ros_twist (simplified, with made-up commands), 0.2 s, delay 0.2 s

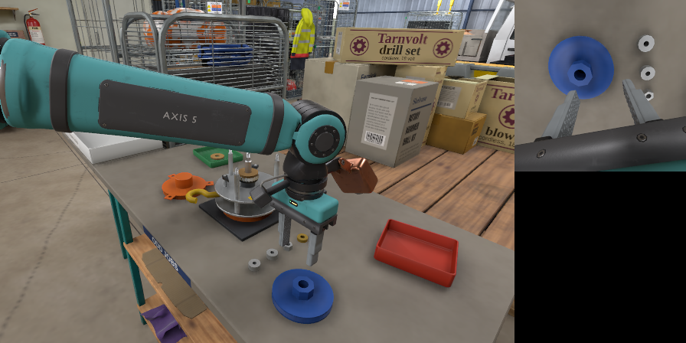R 611 -256 91, 0 0 -100, 1 100 0, 57. Base. Camera 260 -521 454, 61 66 -43, 74 -67 2

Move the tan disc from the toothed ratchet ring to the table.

twist: {linear: {x: 0.089, y: 0.226, z: 0.126}, angular: {x: 0.00, y: 0.00, z: 0.00}}
gripper: {position: 0.072}
cmd_vel: {linear: {x: 0.000, y: 0.000}, angular: {z: 0.00}}
